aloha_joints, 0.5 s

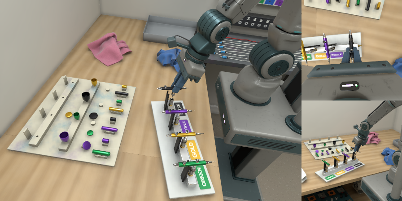R joints -9 0 17 141 -9 23 18, 383 144 924, 28 7 -96, 26 -97 0, 11. Torso joints 453. Base. Camera 441 654 1341, 3 -72 -70, -99 -13 9
[-0.156, 0.000, 0.299, 2.453, -0.150, 0.400, 0.319, 0.10, 0.453, 0.000, 0.000, 0.000]

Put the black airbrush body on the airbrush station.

[-0.164, 0.046, 0.298, 2.473, -0.220, 0.340, 0.390, 0.00, 0.453, 0.000, 0.000, 0.000]
